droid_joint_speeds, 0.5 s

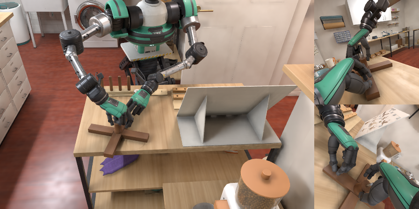R joints 88 62 -84 66 120 -67 -64, 578 -375 65, 0 0 -100, 50 86 0, 45, tips 15 17 124, 23 76 126, 6 77 125, -10 40 66, -21 39 59. L joints 65 -6 -79 69 24 -25 62, 498 -324 38, 5 -62 -78, -76 49 -43, 5, tips 16 -37 124, 24 -57 125, 6 -57 125, -10 -40 66, -22 -39 59. Torso joints 231. Base. Camera 1338 -581 757, -71 35 -61, 42 91 3

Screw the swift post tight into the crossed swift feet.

[-0.01, 0.02, 0.01, 0.01, 0.01, -0.02, -0.02, 0.71, 0.000, 0.020, 0.000, 0.000, -0.021, 0.000, 0.000, -0.021, 0.000, 0.000, 0.000, 0.000, 0.000, 0.000, 0.000, 0.00, 0.00, 0.00, 0.00, 0.00, 0.00, 0.00, 0.79, -0.001, -0.002, 0.000, 0.000, 0.000, 0.000, 0.000, 0.000, 0.000, 0.000, 0.000, 0.000, 0.000, 0.000, 0.000, 0.000, 0.000, 0.000, 0.000]
